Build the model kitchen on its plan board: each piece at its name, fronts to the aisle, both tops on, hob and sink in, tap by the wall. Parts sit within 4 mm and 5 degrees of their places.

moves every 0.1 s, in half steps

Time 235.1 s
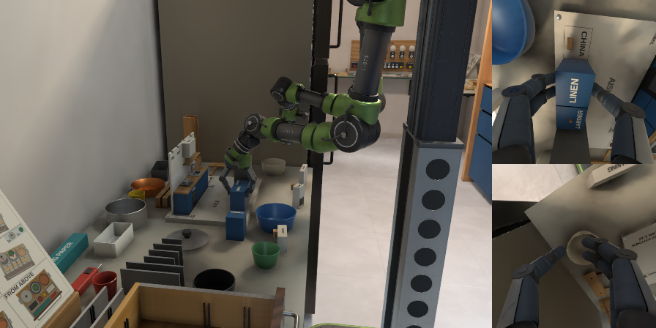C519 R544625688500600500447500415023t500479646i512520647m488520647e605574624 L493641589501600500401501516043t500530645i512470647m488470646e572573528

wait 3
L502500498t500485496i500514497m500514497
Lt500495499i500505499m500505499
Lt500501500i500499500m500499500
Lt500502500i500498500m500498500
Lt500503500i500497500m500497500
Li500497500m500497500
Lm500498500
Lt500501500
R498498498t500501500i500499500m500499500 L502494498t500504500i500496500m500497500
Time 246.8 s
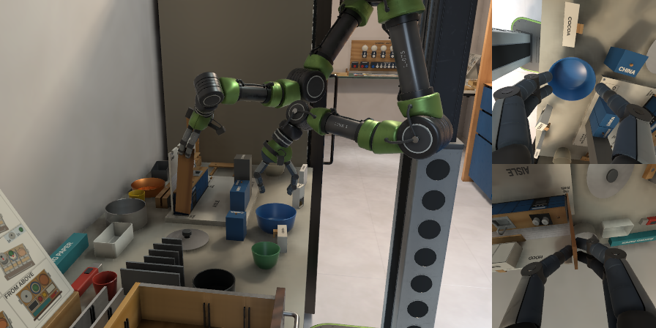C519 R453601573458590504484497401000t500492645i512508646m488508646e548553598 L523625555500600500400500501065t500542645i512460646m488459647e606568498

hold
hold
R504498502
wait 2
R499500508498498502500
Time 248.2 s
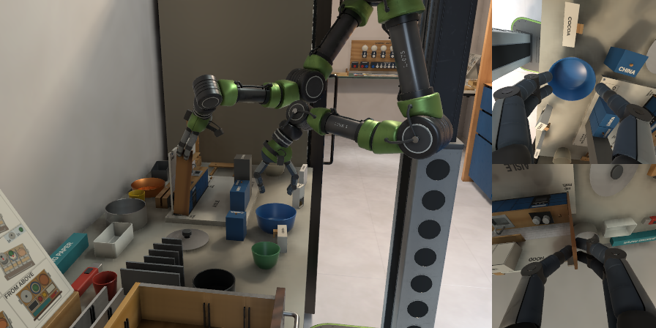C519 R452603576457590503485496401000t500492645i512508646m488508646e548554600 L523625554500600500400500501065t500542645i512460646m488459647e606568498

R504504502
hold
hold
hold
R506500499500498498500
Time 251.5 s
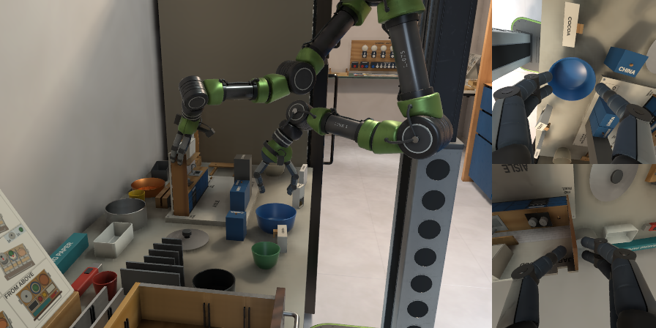C519 R447607577468595498487493401022t500480645i512519647m488519647e540548599 L523625555500600500400500501065t500542645i512460646m488459647e606568498

R502446502
R502432502
R502430502
R504434502
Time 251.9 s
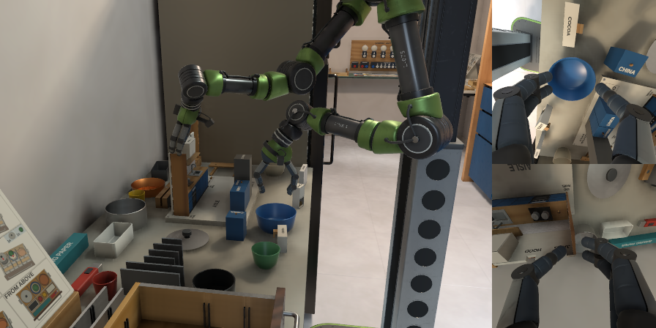C519 R446598577468595498487493401022t500480645i512519647m488519647e540548599 L523625554500600500400500501065t500542645i512460646m488459647e606568498

R504450502
R502468502
hold
hold
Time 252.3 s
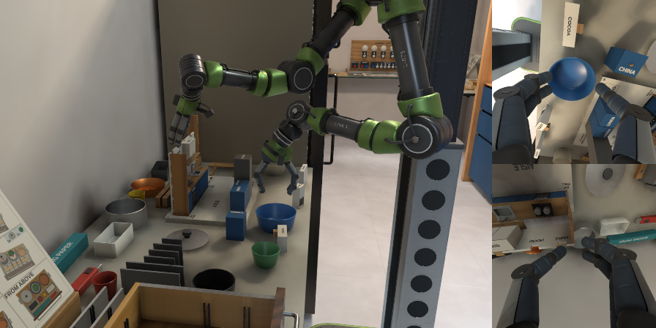C519 R446592577468595498487493401022t500480645i512519647m488519647e539547599 L523625554500600500400500501065t500542645i512460646m488459647e606568498

hold
R504498501
hold
B499496504
B498485514
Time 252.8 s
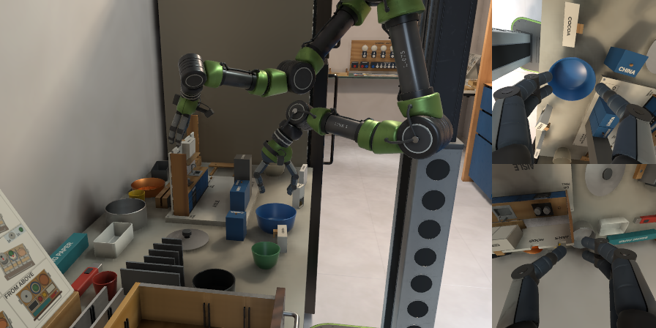C519 R447592577468595498487493401022t500480645i512519647m488519647e539547599 L523625554500600500400500501065t500542645i512460646m488459647e606568498

B497470529
B496456542
B496447550
B496444553
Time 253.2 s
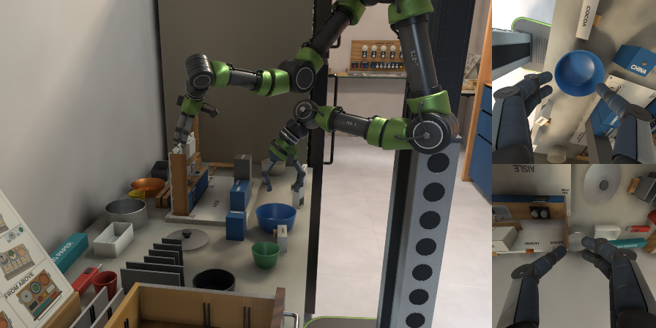C519 R451592574468595494499493400022t500480645i512519647m488519647e541548608 L529625561500600501401500490065t500542645i512460646m488459647e618568515

B496447552
B496454545
B497466533
B498482518
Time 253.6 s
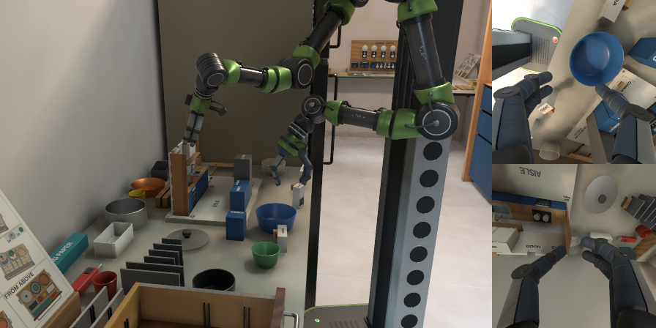C519 R456592575469595489512493401022t500480645i512519647m488519647e540547618 L535625572500600500403500476065t500542645i512460646m488459647e630568537

hold
hold
hold
hold
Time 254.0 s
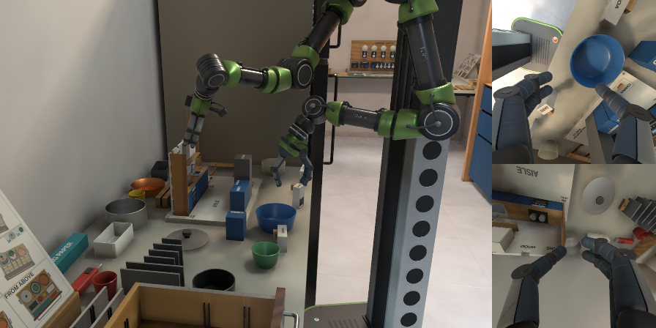C519 R457592572469595490513493401022t500480645i512519647m488519647e541547618 L536625570500600501403500475065t500542645i512460646m488459647e631568538

hold
hold
hold
hold
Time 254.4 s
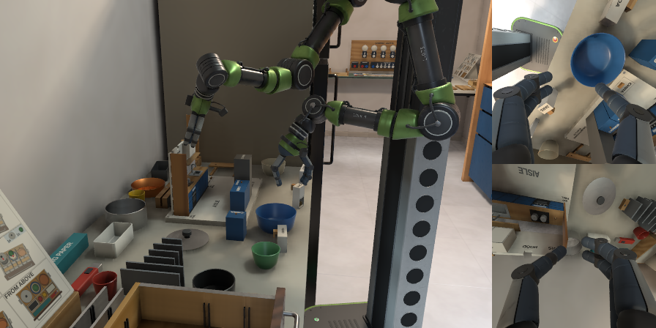C519 R457592574469595489513493401022t500480645i512519647m488519647e541547619 L536625572500600500403500476065t500542645i512460646m488459647e631568538

hold
hold
hold
hold
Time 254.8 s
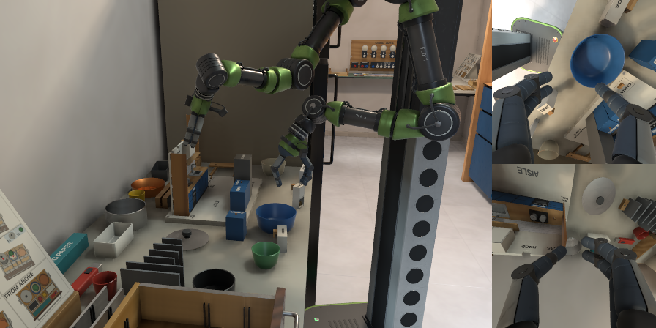C519 R457592573469595489513493401022t500480645i512519647m488519647e541547619 L536625571500600500403500475065t500542645i512460646m488459647e631568538

hold
R498498532500502500500t500503500i500496500m500496500 L525498493500494500500
R496500562t500504500i500495500m500495500 L549498478500488500500
R491500604502506500500 L586500459500480500500
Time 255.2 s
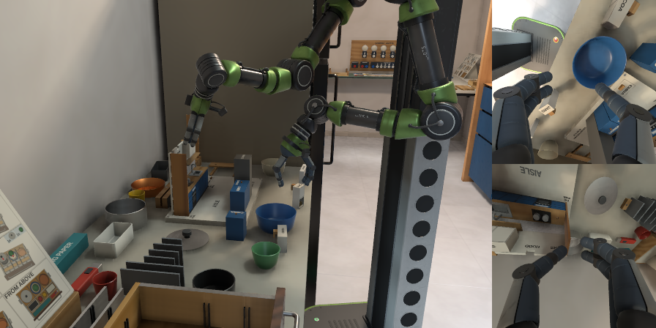C519 R456592576469595490512493401018t500482645i512517647m488517647e541549620 L539625570500600500404500473065t500542645i512460646m488459647e633567536

R488502636502508500500t500504499i500496499m500496499 L612498446500472500500
R486500657502508500500t500501500i500499500m500499500 L631500436498468500500
R484502667502510498500t500505498i500495498m500495498 L638498433498466500500
R482502671502510498500t500499500i500501500m500501500 L636498433498466500500
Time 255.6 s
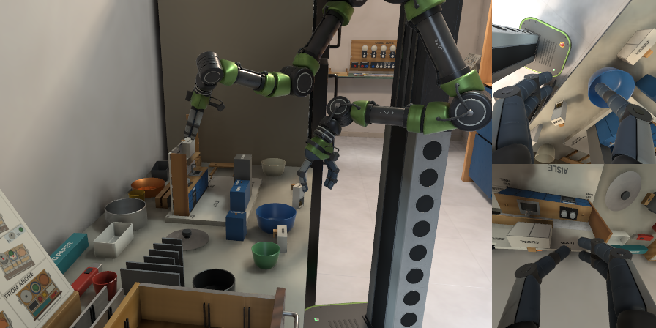C519 R454593599469595492508494401011t500485645i512514646m488514646e543556632 L557625560500600500409500458065t500542645i512460646m488459647e648557526

R482502671502510498500t500499501 L627498438500468500500
R482502671504510501500i500502501m500502501 L606498447500474500500
R482502671504510501500 L580500460500480500500
R484502671504508501500 L548498476
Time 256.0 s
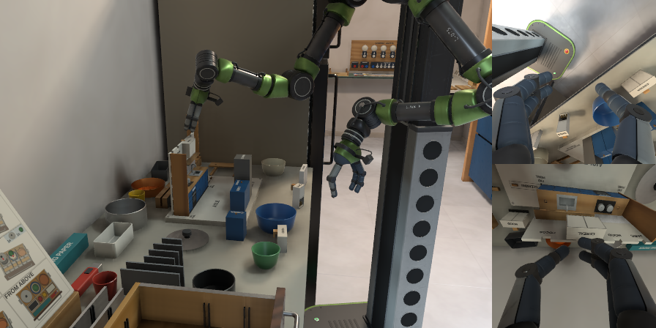C519 R450593625470595494503495400013t500484645i512514646m488514646e545560643 L575625552500600501417500445065t500542645i512460646m488459647e654545509

R484502673502508500500 L524500489498494500500
R484502673502510500500 L510498497
R484502673504510501500
R484502671504510501500
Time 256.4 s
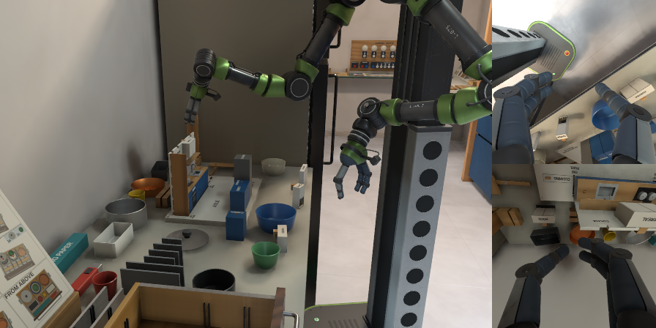C519 R447594652470595497498496400013t500484646i512514647m488514646e545562653 L578625550500600500418500442065t500542645i512460646m488459647e652542504

R484502671504510501500
R484500671504510501500
R484500671504510501500
R484502671504510501500
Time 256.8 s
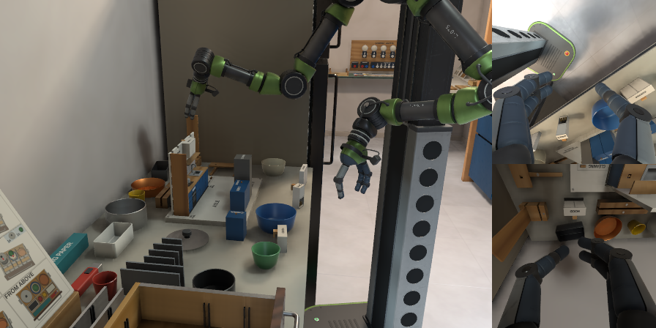C519 R444594679470595500493498400013t500484646i512514647m488514646e543562662 L578625550500600500418500443065t500542645i512460646m488459647e652542504

R484502669504510501500
R485502665502508500500
R486500657502508500500
R487498627502506502500
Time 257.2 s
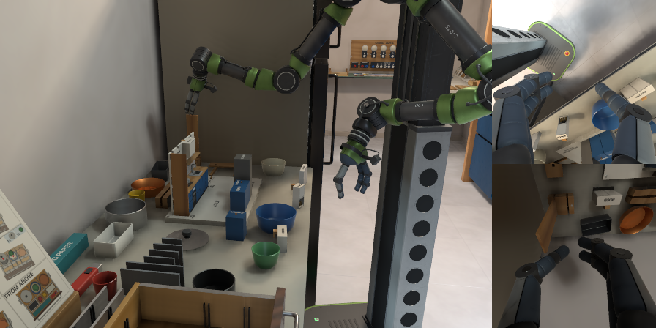C519 R441595706470595502488499401013t500484646i512514647m488514646e539558672 L578625550500600500418500443065t500542645i512460646m488459647e652542504

R492498592502506502500
R497500556
R500498532
hold
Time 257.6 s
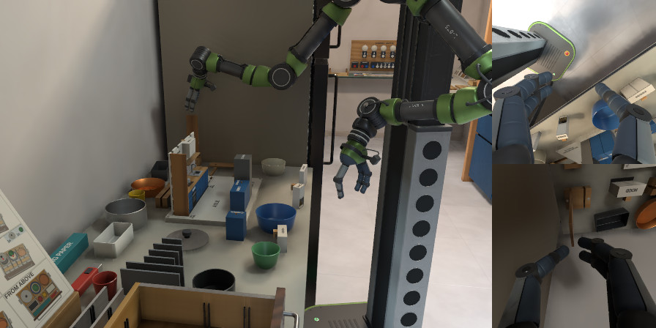C519 R439595718469595503486499401013t500484646i512514647m488514646e536556677 L578625550500600500418500443065t500542645i512460646m488459647e652542504

hold
hold
hold
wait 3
R502500498 L502502502
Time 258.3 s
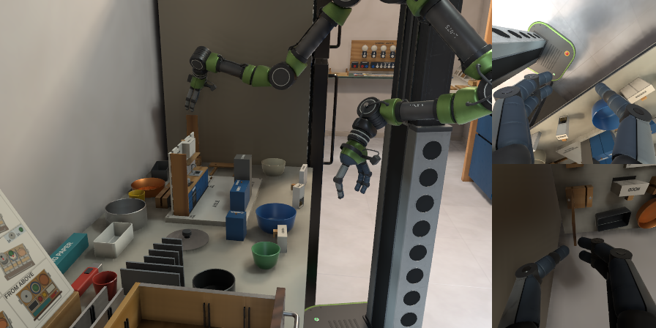C519 R439595719469595504486499401013t500484646i512514647m488514646e536556677 L578625550500600500418500443065t500542645i512460646m488459647e652542504

hold
hold
hold
hold
R504518499502502500500
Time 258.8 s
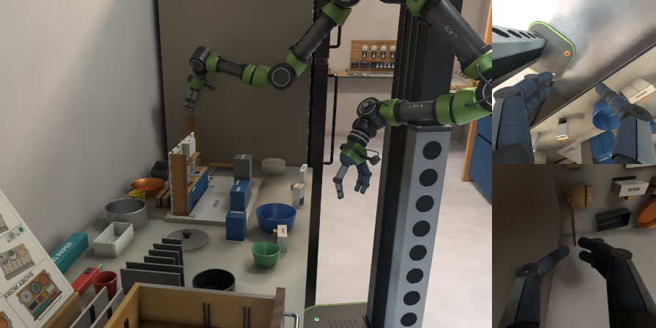C519 R439595718469595504486499401013t500484646i512514647m488514646e536556677 L578625550500600500418500443065t500542645i512460646m488459647e651543504

R506540497
R509560495502504500500
R509566495500504500500
R506558497
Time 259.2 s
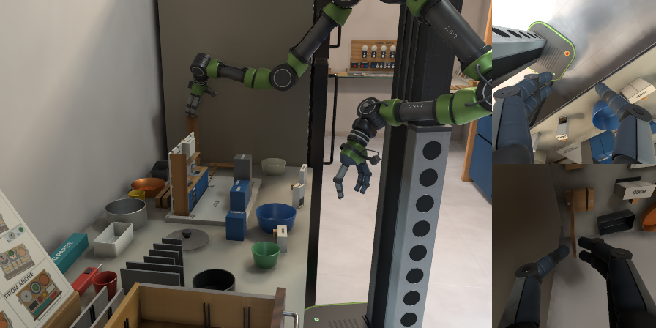C519 R440603718469595505484500401013t500484646i512514647m488514646e538557676 L578625550500600500418500443065t500542645i512460646m488459647e651543504

R504546499
R504528499
hold
hold
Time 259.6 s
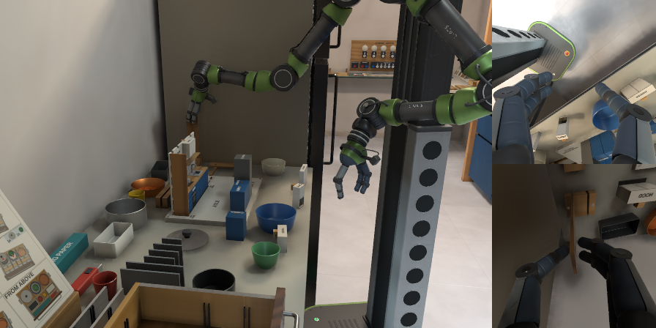C519 R440609718470595505483500401013t500484646i512514647m488514646e538557676 L578625550500600500418500443065t500542645i512460646m488459647e651543504

R502500500t500504500i500496500m500496500
R502500500t500505500i500495500m500495500
Rt500505500i500495500
Rt500505500i500495500m500495500
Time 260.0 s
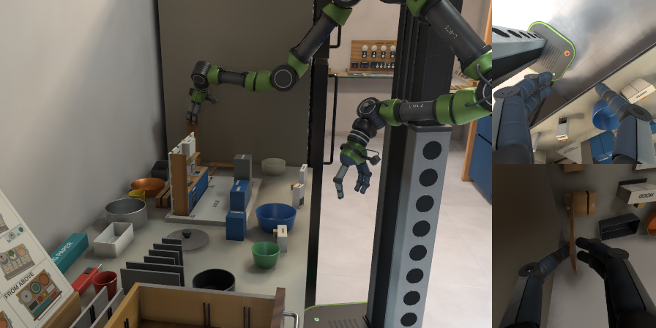C519 R440609718470595505483500401005t500488646i512510647m488511647e538557676 L578625550500600500418500443065t500542645i512460646m488459647e651543504

Rt500505500i500495500m500495500
Rt500501500i500499500m500498500
Rt500507496i500495497m500495497
Rt500514493i500489495m500490495
R502496500t500519490i500485493m500486493
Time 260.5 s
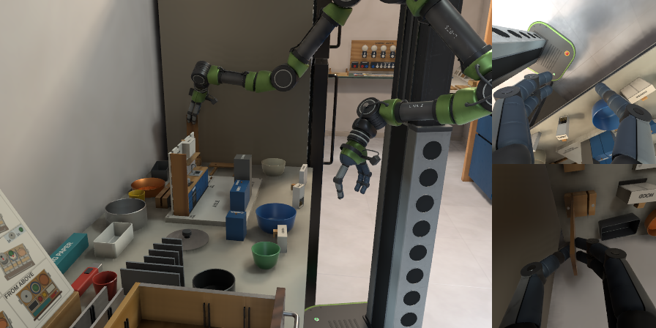C519 R440609718470595505483500401000t500491645i512508646m488508646e538557676 L578625550500600500418500443065t500542645i512460646m488459647e651543504

R502486500
R502474500
R502456500
R502444500
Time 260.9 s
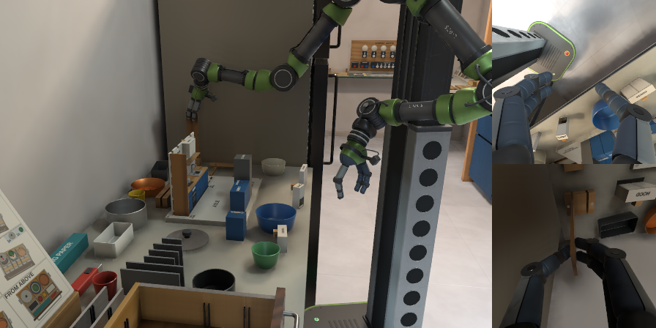C519 R440605718469595505483500401000t500492645i512508646m488508646e538557676 L578625550500600500418500443065t500542645i512460646m488459647e651543504

R502440500
R502446500
R502462500
R502476500
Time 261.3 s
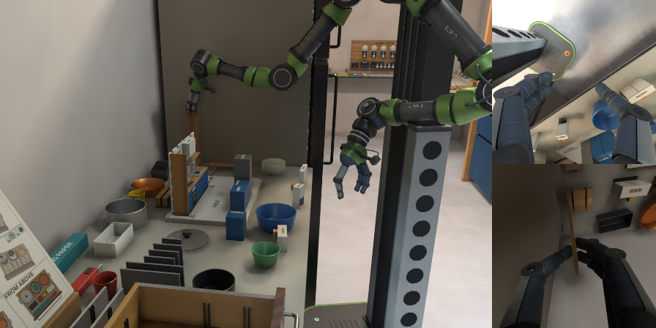C519 R440597718469595505483500401000t500492645i512508646m488508646e537557676 L578625550500600500418500443065t500542645i512460646m488459647e651543504

hold
hold
hold
hold
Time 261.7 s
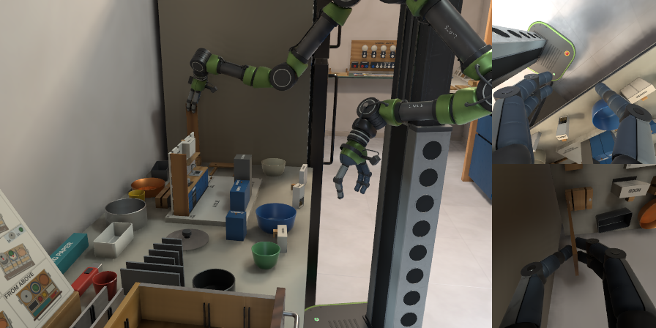C519 R440596718470595505483500401000t500492645i512508646m488508646e537557676 L578625550500600500418500443065t500542645i512460646m488459647e651543504

R502472498
R506448489
R520436456500500502500
R535444416498500502500
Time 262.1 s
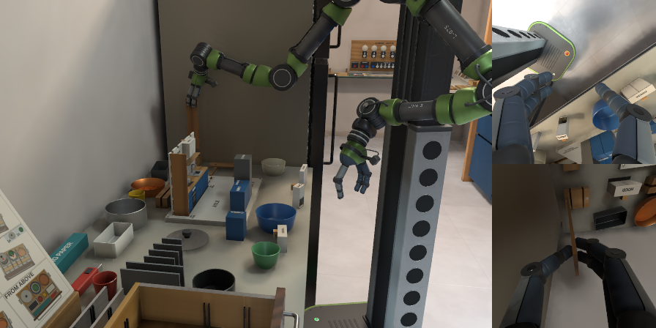C519 R441590714469595505483500401000t500492645i512508646m488508646e537557675 L578625550500600500418500443065t500542645i512460646m488459647e651543504

R550464381496498503500
R557480360495498505500
R562490353493498505500
R562496349493498505500
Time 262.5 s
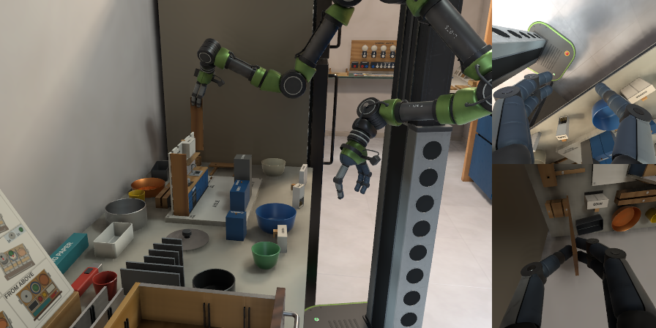C519 R450586693466594503484497401000t500492645i512508646m488508646e545563667 L578625550500600500418500443065t500542645i512460646m488459647e651543504

R562498349493498505500
R562498349493498505500
R562498349494498503500
R560502350494498503500
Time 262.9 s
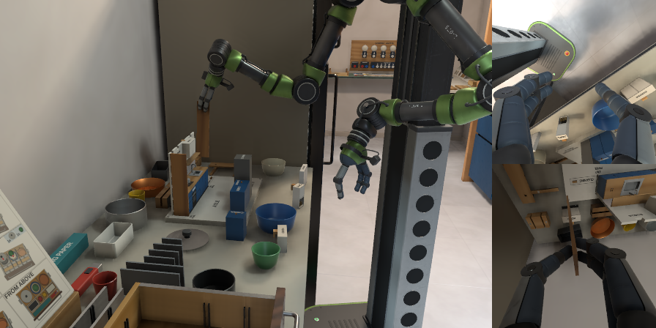C519 R459586669463593500485494401000t500492645i512508646m488508646e555567660 L578625550500600500418500443065t500542645i512460646m488459647e652543504

R556524366494498503500
R547550385496498503500
R531574413495496505500
R514582439497496508500
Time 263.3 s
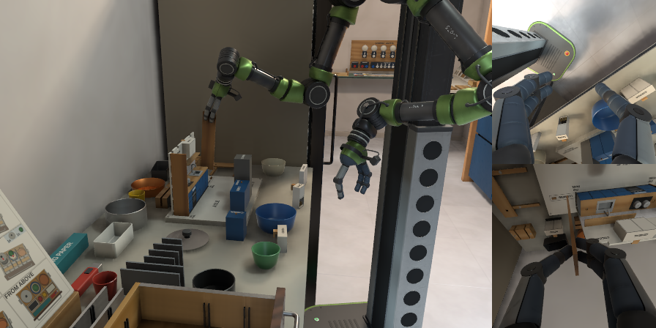C519 R466593651461592497487491401000t500492645i512508646m488508646e562570655 L578625550500600500418500443065t500542645i512460646m488459647e652543504

R503574458499494508500
R498558469501496508500
R499538480
R500520488499498504500
